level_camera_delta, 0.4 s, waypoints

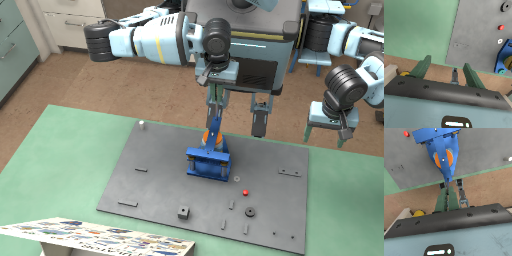R 39 719 711, 1 100 -1, -97 1 25, 6. L 323 759 572, 0 100 1, -97 0 25, 78. Base. Camera 1843, -4 77 64, 100 5 0

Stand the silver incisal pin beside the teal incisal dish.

R500508500500500501494 L499500500500500501500 B499500500
